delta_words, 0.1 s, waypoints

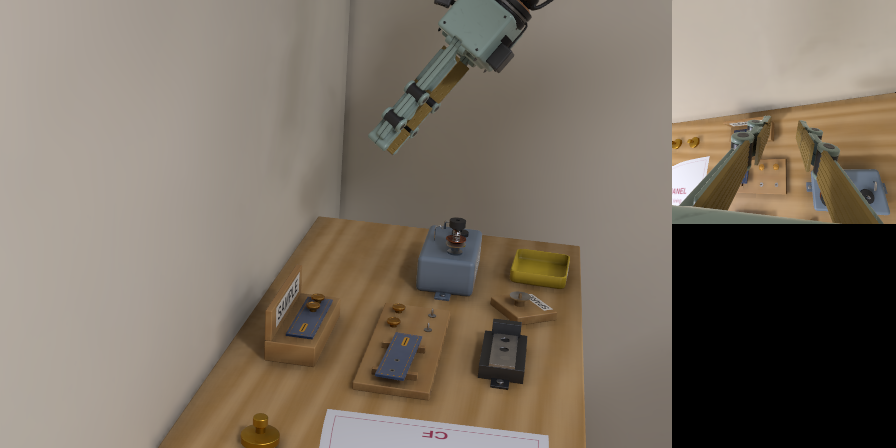R 101 401 1510, -61 79 -10, 31 35 88, 44. Camera 1507, 2 34 94, 100 -5 0

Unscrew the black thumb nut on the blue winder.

R right 43 down 28 away 10 tipnear 1 tipright 14
